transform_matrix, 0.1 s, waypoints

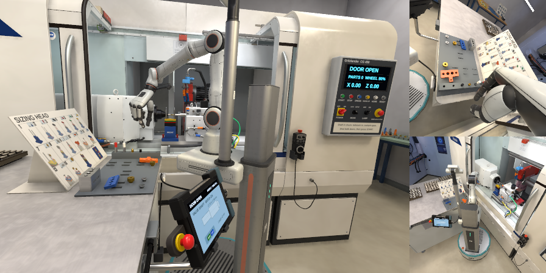R 469 107 1103, 6 -16 -98, 2 99 -16, 2, tips 21 49 177, 23 83 178, 9 62 105, -14 57 94, -30 56 84. Base. Camera -393 911 1273, 49 -85 -20, -86 -51 4
matrix: -0.998 0.021 0.064 0.469 0.010 0.987 -0.163 0.107 -0.067 -0.162 -0.984 1.103; gripper: 0.002; thumb: 0.021 0.049 0.177; index: 0.023 0.083 0.178; middle: 0.009 0.062 0.105; ring: -0.014 0.057 0.094; little: -0.030 0.056 0.084
base: 0.000 0.000 0.000

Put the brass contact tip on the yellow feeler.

matrix: -0.973 -0.223 0.066 0.458 -0.223 0.975 0.006 0.147 -0.066 -0.009 -0.998 1.083; thumb: 0.021 0.049 0.176; index: 0.022 0.084 0.178; little: -0.030 0.056 0.085
